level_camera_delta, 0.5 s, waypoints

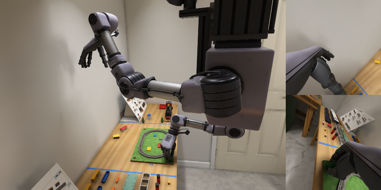R 132 706 936, 0 100 -1, -65 -1 -76, 15, tips 15 31 124, 22 61 125, 5 62 125, -12 42 59, -28 39 53. L -243 121 917, 0 100 0, 92 0 -39, 96, tips 15 12 123, 26 -105 124, 5 -106 125, -16 -106 122, -40 -102 103. Base. Camera 1606, -2 30 95, 100 5 0

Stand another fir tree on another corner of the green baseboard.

R500499500500500500503t500499500i500501500m500501500r500500500l500500500 L500500500 B500500500
